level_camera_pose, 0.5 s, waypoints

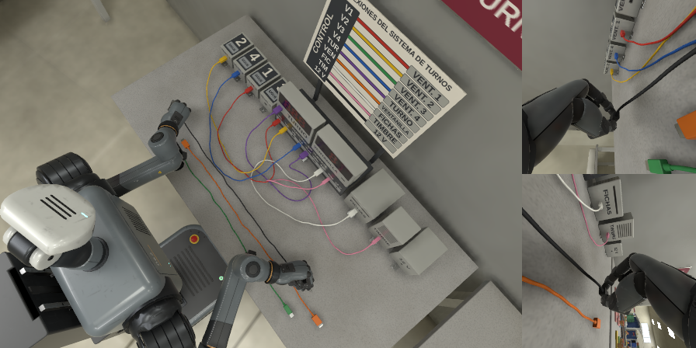R 142 1104 -9, 46 71 -53, 87 -23 44, 1, tips 15 33 123, 24 56 124, 6 45 63, -14 43 56. L -302 1091 583, -40 71 58, -62 25 -74, 0, tips 15 -35 123, 24 -58 125, 6 -45 63, -13 -42 57. Base. Camera 1982, 0 95 30, 100 0 0
R535776248546571447587477544001t500500500i500500500m500500500r500500500 L424773396460571558438525426000t500500500i500500500m500500500r500500500 B500500500

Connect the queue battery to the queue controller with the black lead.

R548770246556573461573479565000t501509497i499491497 L451758381478571567419525447000t501490496i499511496r500499499
